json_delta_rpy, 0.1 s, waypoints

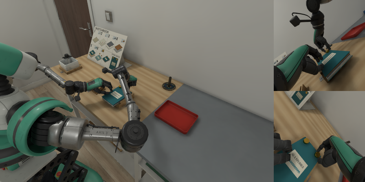R 548 -257 67, 0 0 -100, 100 7 0, 9, tips 2 29 123, 17 62 125, 7 46 63, -10 43 56, -22 42 51. L 480 -161 68, 49 -45 -75, -56 50 -66, 11, tips 15 -35 123, 24 -61 125, 6 -60 125, -10 -40 66, -22 -39 60. Base. Camera -67 -630 638, 69 35 -63, 44 -90 -1

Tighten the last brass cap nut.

{"right": {"position": {"x": 0.7, "y": -1.4, "z": -1.4}, "rotation": {"roll": 0.1, "pitch": 0.2, "yaw": 0.2}, "grip": 0.20, "thumb": {"thumb_x": 11.3, "thumb_y": -4.8, "thumb_z": 0.9}, "index": {"index_x": -1.1, "index_y": 9.0, "index_z": -0.3}, "middle": {"middle_x": 0.0, "middle_y": -0.7, "middle_z": 7.4}, "ring": {"ring_x": 0.1, "ring_y": -2.1, "ring_z": 5.7}, "little": {"little_x": 0.8, "little_y": -2.0, "little_z": 5.0}}, "left": {"position": {"x": 1.3, "y": -0.1, "z": -9.9}, "rotation": {"roll": 0.3, "pitch": 0.7, "yaw": 0.6}, "grip": 0.35, "thumb": {"thumb_x": -0.1, "thumb_y": 22.0, "thumb_z": 3.0}, "index": {"index_x": 0.0, "index_y": -0.1, "index_z": 0.0}, "middle": {"middle_x": 0.0, "middle_y": 0.1, "middle_z": -0.1}, "little": {"little_x": 0.3, "little_y": 0.0, "little_z": 0.1}}, "base": {"forward": 0.1, "left": 0.1, "turn_left": 0.0}}
